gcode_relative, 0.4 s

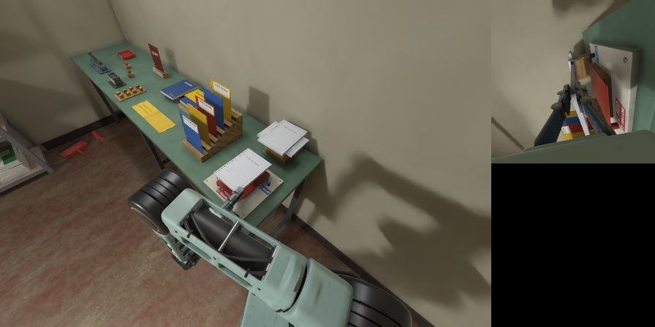R 369 293 102, 94 -34 2, 2 -1 -100, 12. Base. Head 16 50. Camera -6 157 759, 62 18 -77, 28 -96 0

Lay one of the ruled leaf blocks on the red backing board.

G91 G1 X0.1 Y-0.1 Z-40.5 A-2.0 B0.7 C0.3 S0.0
